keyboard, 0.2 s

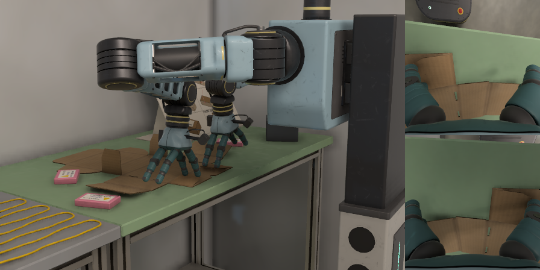R 70 395 1598, 9 99 14, -50 17 -85, 112, tips 19 -91 116, 19 93 114, -19 95 112, -19 -91 116. L -75 394 1346, -9 99 -14, -49 -16 -86, 112, tips 19 91 116, 19 -92 115, -19 -89 117, -19 91 116. Base. Camera 417, 0 20 98, 100 0 0

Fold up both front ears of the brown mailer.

R> a3 r20 w2 thumb 0 6 4 index 0 -5 3 middle 0 -6 5 ring 0 4 2 L> a9 r32 s1 thumb 0 -5 4 index 0 5 4 middle 0 6 4 ring 0 -5 3
